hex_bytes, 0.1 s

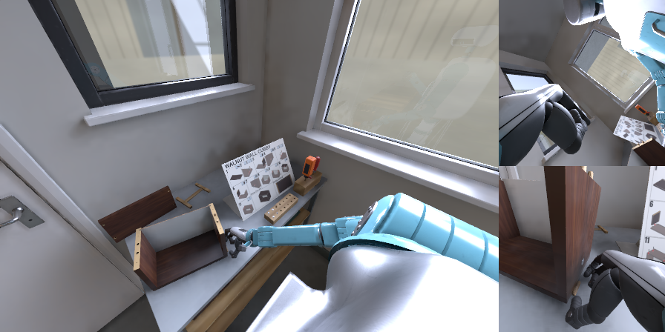R -94 705 363, -52 82 -25, -44 0 90, 28, tips 16 18 106, 16 77 107, 6 44 75. L -339 299 30, 39 51 76, -36 85 -39, 0, tips 21 -44 80, 17 -48 124, 6 -44 74. Base. Head -44 37. Camera 1492, 0 59 80, 100 0 0

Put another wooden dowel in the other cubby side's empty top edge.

800804823800800800B67800800800800800800800800800800800800800800800FFF800800800800800800800800800800800800800800
